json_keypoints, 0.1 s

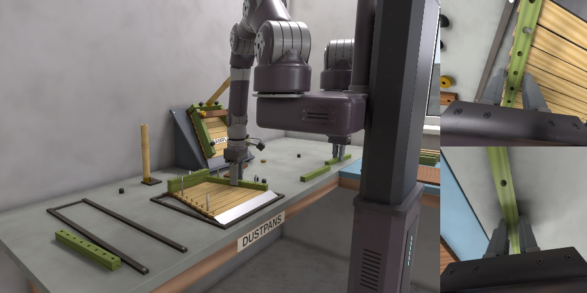R 230 -685 21, 0 0 -100, 99 -10 0, 21. L 358 -33 40, 0 0 -100, -24 97 1, 33. Base. Camera -307 820 388, 64 -74 -20, -75 -66 0
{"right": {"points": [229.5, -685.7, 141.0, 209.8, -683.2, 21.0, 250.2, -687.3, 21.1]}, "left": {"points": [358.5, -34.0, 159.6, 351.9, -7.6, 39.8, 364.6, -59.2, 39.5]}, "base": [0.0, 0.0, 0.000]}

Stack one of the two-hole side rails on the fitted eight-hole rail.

{"right": {"points": [229.9, -686.1, 147.4, 220.4, -684.6, 27.4, 240.6, -686.6, 27.5]}, "left": {"points": [358.2, -33.2, 165.8, 351.7, -6.8, 45.9, 364.5, -58.4, 45.6]}}
